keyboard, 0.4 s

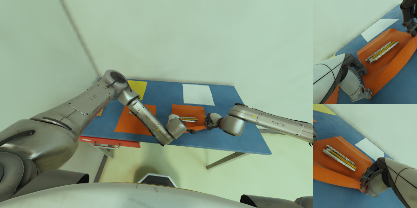R 338 629 335, 1 100 1, 10 -1 100, 0, tips 18 46 132, 24 61 135, 6 59 134, -12 56 132. L 119 642 333, 1 100 1, -9 1 -100, 46, tips 14 -20 134, 25 -81 136, 7 -82 135, -11 -82 131. Base. Head 6 50. Camera 796, 0 77 64, 100 0 0

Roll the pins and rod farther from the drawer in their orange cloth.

L> d2 f6 s1
